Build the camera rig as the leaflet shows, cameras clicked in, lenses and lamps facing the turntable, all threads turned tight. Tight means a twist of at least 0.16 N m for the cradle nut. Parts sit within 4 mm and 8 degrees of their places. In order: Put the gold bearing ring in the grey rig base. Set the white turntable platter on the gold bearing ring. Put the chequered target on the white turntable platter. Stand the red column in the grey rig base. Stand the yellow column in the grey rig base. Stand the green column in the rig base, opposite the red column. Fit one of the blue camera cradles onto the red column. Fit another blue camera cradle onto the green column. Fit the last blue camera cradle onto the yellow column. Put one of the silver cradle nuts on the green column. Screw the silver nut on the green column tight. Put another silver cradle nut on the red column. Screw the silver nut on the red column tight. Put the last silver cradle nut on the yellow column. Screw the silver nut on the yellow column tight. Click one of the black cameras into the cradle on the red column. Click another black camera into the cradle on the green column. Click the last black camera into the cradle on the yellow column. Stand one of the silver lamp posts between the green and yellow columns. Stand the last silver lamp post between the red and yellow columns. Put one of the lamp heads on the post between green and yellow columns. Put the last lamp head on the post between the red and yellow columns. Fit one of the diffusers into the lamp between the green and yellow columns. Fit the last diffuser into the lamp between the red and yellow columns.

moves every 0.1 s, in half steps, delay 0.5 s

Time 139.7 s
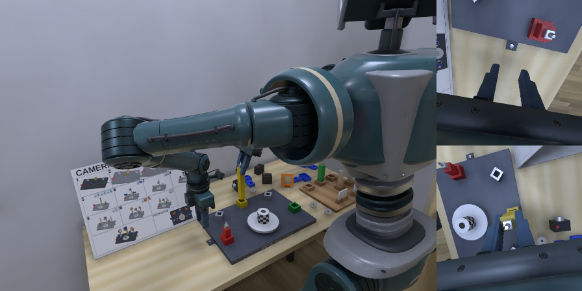C523 R513623467467592481454501589019e601545492 L479641420500600500547500412032e454544363

R502514499501498502500
R500518500
R500516500
hold
R500502500
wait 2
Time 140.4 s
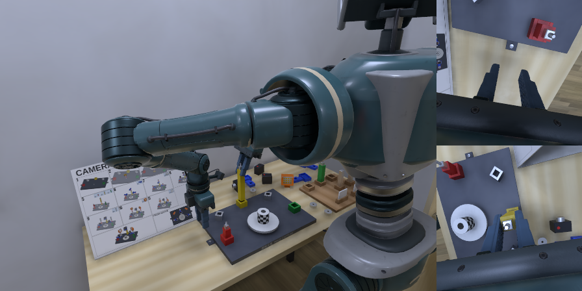C523 R514624466466592482453500588019e601547492 L479641420500600500547500412032e454544363

R500510500
R500522500
R500526500
R500518500
R500510500
hold
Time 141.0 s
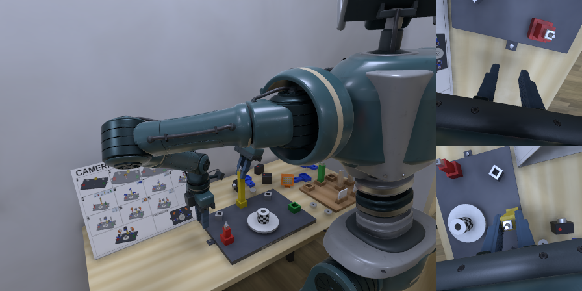C523 R514627466466592482453500588019e600548491 L479641420500600500547500412032e454544363

hold
R500504500500500500517
hold
hold
hold
R500496500
